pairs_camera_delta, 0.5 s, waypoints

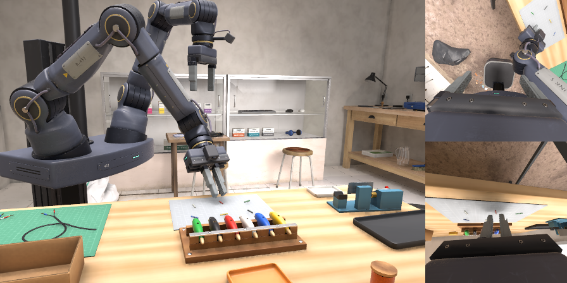R 15 126 725, 33 81 -48, 88 -8 47, 14. L -31 -172 901, -1 98 18, -43 16 -89, 110. Camera 284, 1 -98 -18

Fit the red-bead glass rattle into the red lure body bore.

R: position x=+2 y=+9 z=-4 rotation rx=+0.0 ry=+0.1 rz=+0.0 | L: position x=+0 y=+0 z=+0 rotation rx=+0.0 ry=+0.0 rz=-0.1
